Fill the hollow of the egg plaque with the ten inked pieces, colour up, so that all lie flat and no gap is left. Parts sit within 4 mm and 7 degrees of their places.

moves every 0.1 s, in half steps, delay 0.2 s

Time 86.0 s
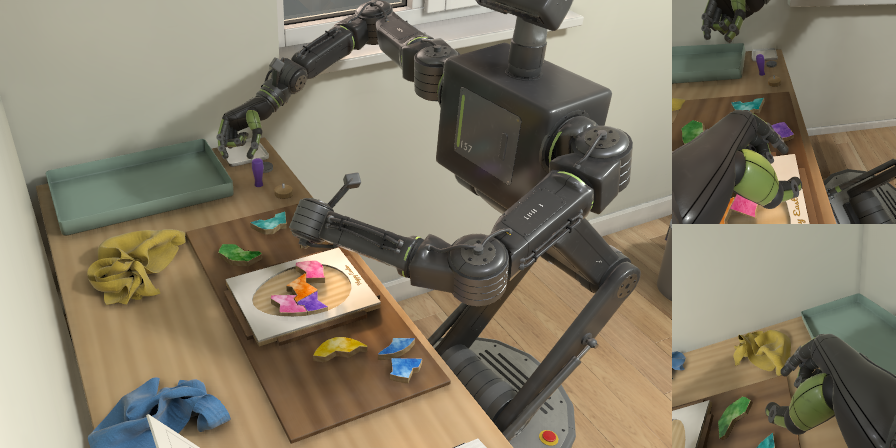C535 R444692593499561420400499501023t515520624i515574626m506543574r490540566l479539560e522654685 L498712540547582533558500418021t515478624i515429625m506456574r490460566l479460559e552674470

L543498404503490495500e566496447
L543498404502490497500e567496453
L543500404502490497500e569498458
L544500403503490495500e567498464
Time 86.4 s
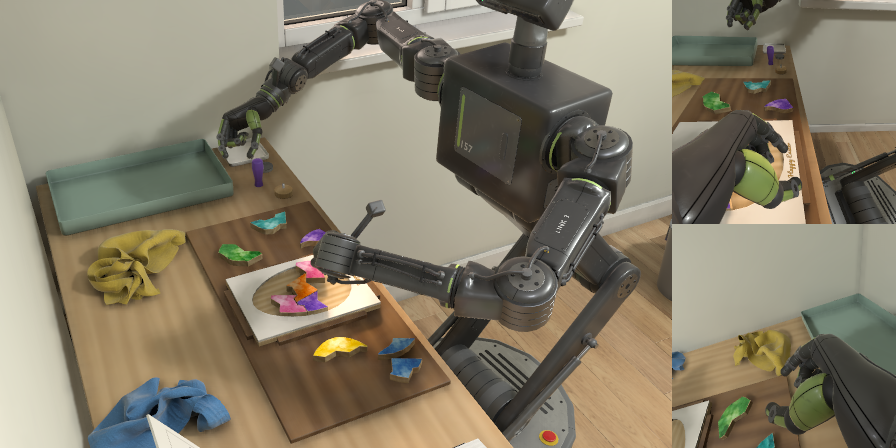C535 R444692593499561420400499501023t515520624i515574626m506543574r490540566l479539560e522653685 L507713520547579539564500423021t515478624i515428625m506456575r490460566l479460559e567675457

L544508403505490496500e563500471
L542518403505490496500
L540532410502490497500
L536544421502492497500
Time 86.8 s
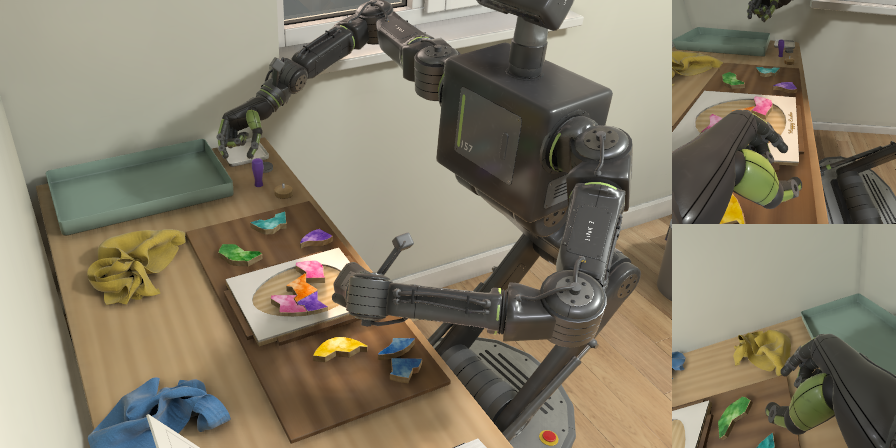C535 R444692593499560420400499501023t515520624i515574626m506543574r490540566l479539560e522653685 L516714499545577545570501429021t515478624i515428625m506456575r490460566l479460559e582675449

L527540442502494497500
L518526464501496498500
L509512482
hold
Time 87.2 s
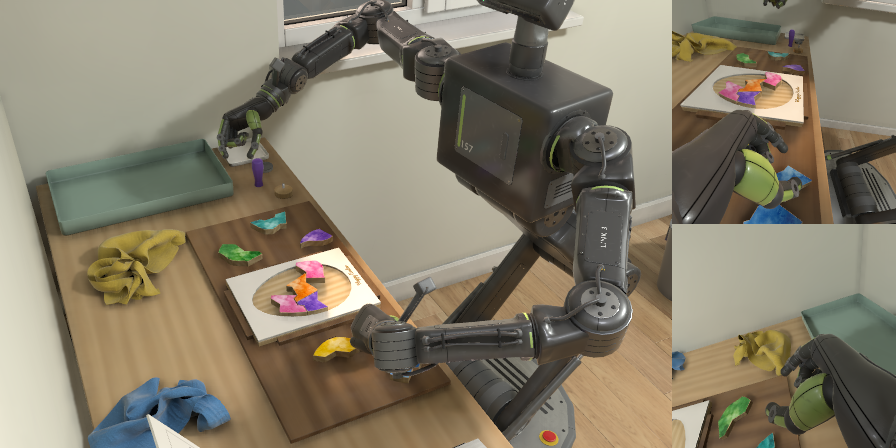C535 R444692593499561420400499501023t515520624i515574626m506543574r490540566l479539560e522653685 L523722484544575549574500433021t515478624i515428625m506456575r490460566l479460559e591678446

hold
hold
L502504501
L502510501
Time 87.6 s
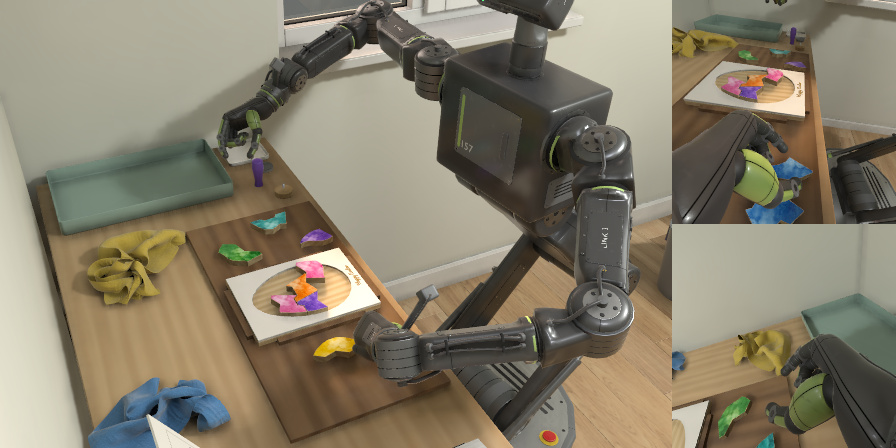C535 R444692593499561420400499501023t515520624i515574626m506543574r490540566l479539560e522653685 L523723483544575549574500433021t515478624i515428625m506456575r490460566l479460559e592678446

L502518501
L502524501t500495500i500504500
L502520501
L501512498t500495500i500504500
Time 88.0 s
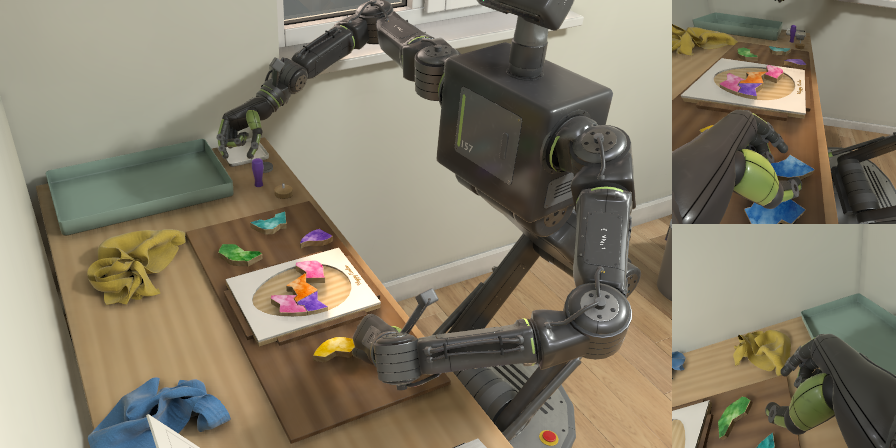C535 R444692593499561420400499501023t515520624i515574626m506543574r490540566l479539560e521653685 L523726483544575549574500433021t515478624i515428625m506456575r490460566l479460559e592679447

L501506498t500496500i500505500
Lt500496500
Lt499500500i499500500
Lt500496499i500504499m500500499r500500499
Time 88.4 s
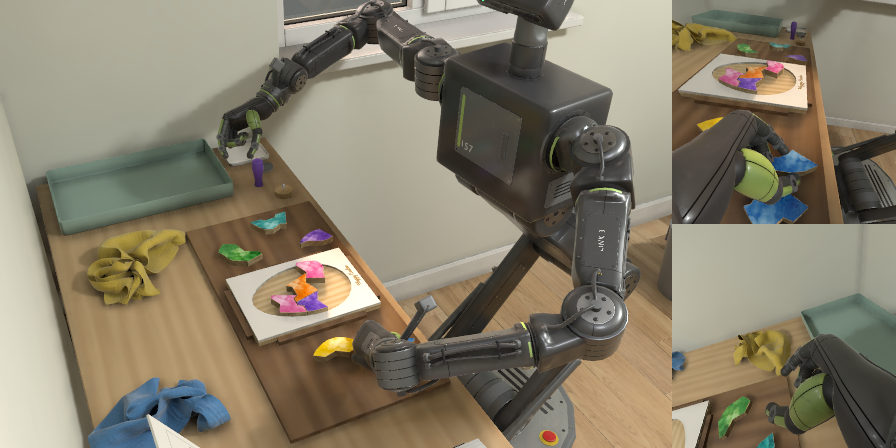C535 R444692593499561420400499501023t515520624i515574626m506543574r490540566l479539560e522653685 L523729483544575549574500433012t515472625i516433626m506456575r490460566l479460559e591681448

Lt501491498i501508498m500500497r500500497l500500498
Lt501489497i502511497
Lm500500497r500500497l500500497
Lt500489497i501512497m500500497r500500497
Lt501489497m500500497r500500497l501499498
Li501511497m500500497r500500497l501499498
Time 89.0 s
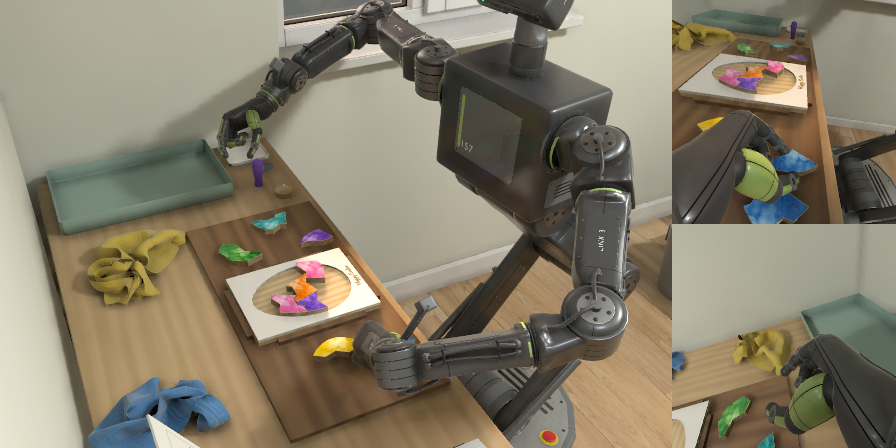C535 R444692593499561420400499501023t515520624i515574626m506543574r490540566l479539560e522653685 L523729483544575549574500433011t515471624i516434625m507456571r490460563l479460556e591681448

L503496499m500500497r500499497l500499498e499494497
L503480499e501484494
L502462501m500500497r500499497l500500498
L496446510500494500500
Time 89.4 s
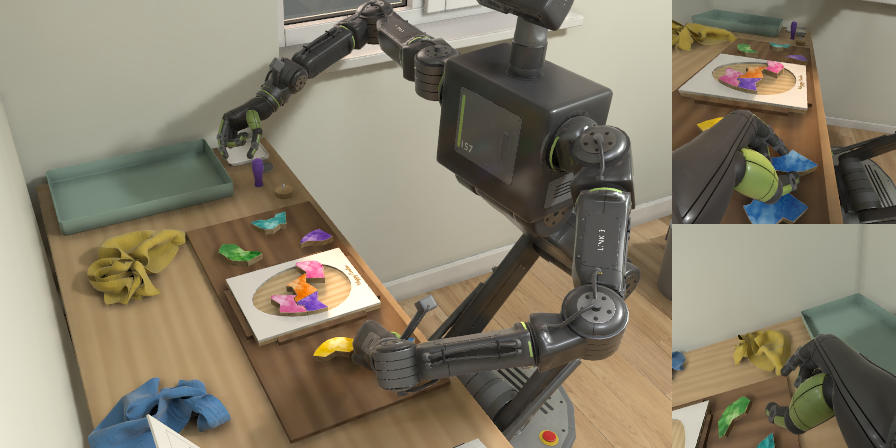C535 R444692593499561420400499501023t515520624i515574626m506543574r490540566l479539560e522653685 L523729483544575549574500433011t515471624i515435625m507456567r490459559l479459554e591681447

L490444520500484500500m500500497r500499498l500499498
L478460538500470500500
L471480557500456500500
L464494572500446500500m500499499r499498499
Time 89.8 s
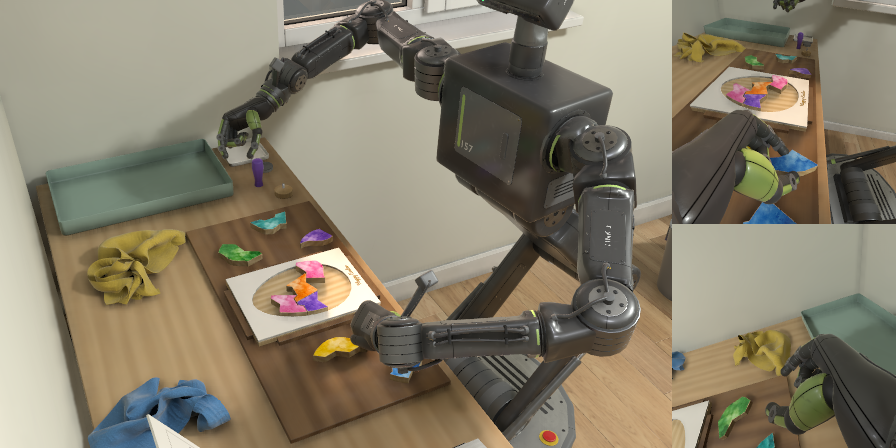C535 R444692593499561420400499501023t515520624i515574626m506543574r490540566l479539560e522653685 L521718486540575552580500440011t515471624i515435625m507456564r490459557l478459552e593676445

L461498577500442500500e520492494
L464502572502446501500e509484494
L468506562502452501500e494474494
L472510556500456500500e479466496
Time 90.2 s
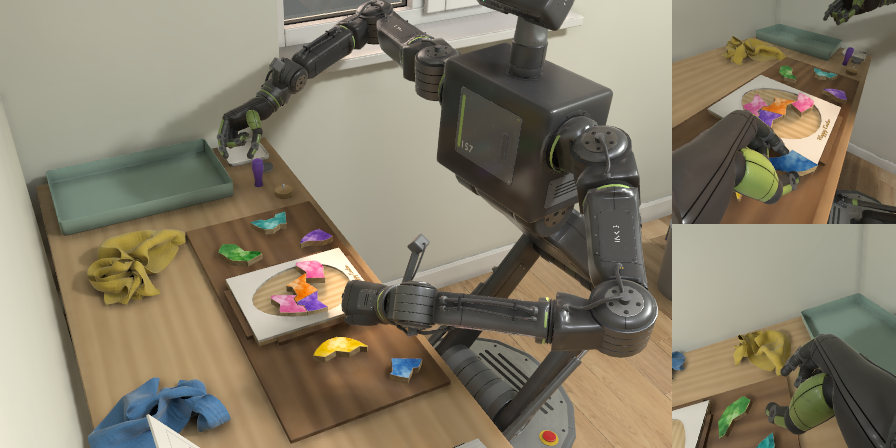C535 R444692593499561420400499501023t515520624i515574626m506543574r490540566l479539560e521653685 L512717502517575563597499474011t515471624i515435625m507455563r490457556l478458551e599675444

L475514551499462502500e471476501
L480518547502468501500e474510507
L482520543502472501500e479550518
L483516534500474500500e492570521
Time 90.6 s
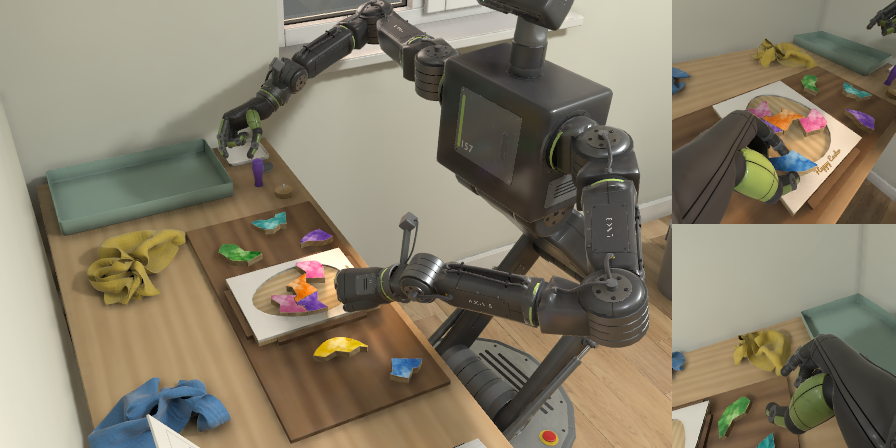C535 R444692593499560420400499501023t515520624i515574626m506543574r490540566l479539560e522653685 L505720514497575566600500504011t515471624i515435625m507455562r489457556l478458551e595670443

L485510524499478502500
L493506512
L496502502500496500500
L499500497500498500500
